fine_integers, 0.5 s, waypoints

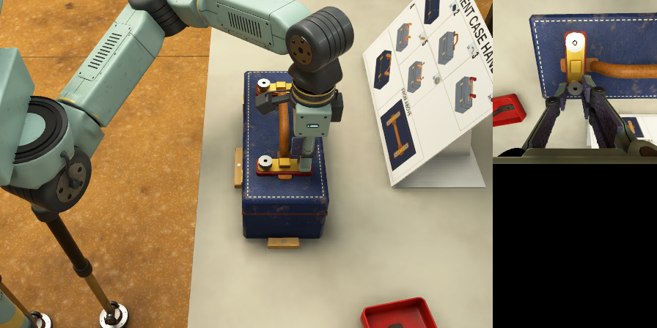R 658 14 970, 0 0 -100, 11 99 0, 22. Base. Camera 521 -525 1639, 4 62 -78, 100 -8 -1
65787,1407,96998,-1664,-31368,36,2237,0,0,0

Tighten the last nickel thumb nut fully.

65826,1402,97006,-10588,-29550,20,3737,2,4,0
